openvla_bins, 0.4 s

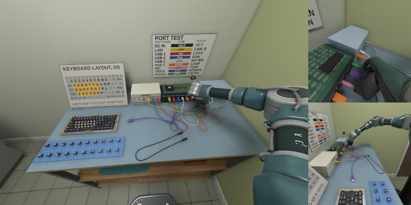R 317 -13 757, -7 37 93, 99 -5 10, 7, tips 18 31 107, 18 61 108, 7 45 63, -10 43 55, -22 41 51. Base. Head -4 45. Camera 574, 0 -70 -71

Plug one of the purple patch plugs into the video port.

128 127 129 128 129 129 0 128 128 128 128 128 128 128 128 128 128 128 128 128 128 128 128 128 128 128 128
